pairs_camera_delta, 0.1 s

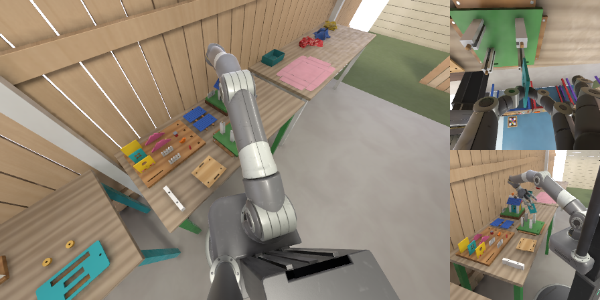R 90 -264 870, 50 74 46, 72 -65 26, 0, tips 0 -11 175, 30 99 175, 0 12 177, -30 95 176. Base. Camera 813, 0 -54 -84

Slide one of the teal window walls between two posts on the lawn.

position x=+1 y=-2 z=-3 rotation rx=+0.0 ry=+0.1 rz=+0.0 grip=+1 thumb thumb_x=+0 thumb_y=+24 thumb_z=-12 index index_x=+0 index_y=+0 index_z=+0 middle middle_x=+0 middle_y=-41 middle_z=-27 ring ring_x=+0 ring_y=+0 ring_z=+0 | base forward=+0 left=+0 turn_left=+0.0
